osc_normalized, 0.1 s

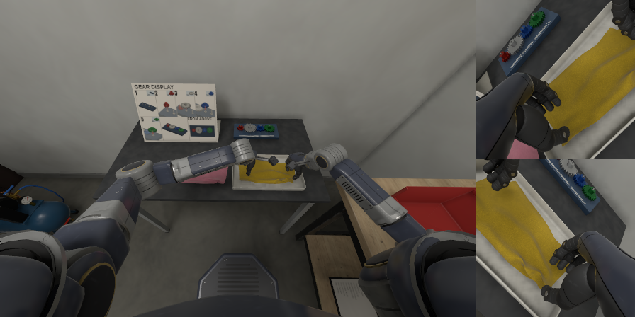R 482 -238 70, -12 -1 -99, 96 25 -12, 35, tips 15 22 124, 21 71 126, 4 72 126, -13 72 122, -28 73 109. L 502 -53 70, -12 2 -99, -96 26 12, 34, tips 15 -22 124, 21 -72 126, 4 -71 125, -13 -72 121, -28 -74 109. Base. Head 0 53. Camera 109 -1 668, 60 0 -80, 0 -100 0

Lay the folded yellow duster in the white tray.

[0.052, -0.004, -0.035, 0.001, 0.036, 0.018, 0.28, 0.000, 0.000, 0.000, 0.000, 0.000, 0.000, 0.000, 0.000, 0.000, 0.000, 0.000, 0.000, 0.000, 0.000, 0.000, 0.065, -0.014, -0.043, 0.004, 0.032, -0.014, 0.30, 0.000, 0.000, 0.000, 0.000, 0.000, 0.000, 0.000, 0.000, 0.000, 0.000, 0.000, 0.000, 0.000, 0.000, 0.000, 0.000, 0.000, 0.000, 0.000, 0.000]
